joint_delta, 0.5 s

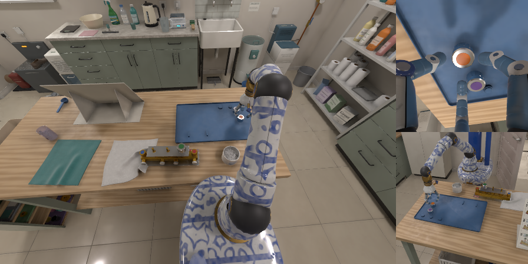R joints 17 47 -2 74 2 59 -65, 600 -172 947, 0 1 -100, 70 71 1, 54, tips 0 -35 146, 30 18 146, -30 17 146. Torso joints 574. Base. Head -4 54. Camera 13 146 1588, 59 -4 -81, -7 -100 0

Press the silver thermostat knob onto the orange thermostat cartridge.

R499518501508500473502501i501500500m500500499
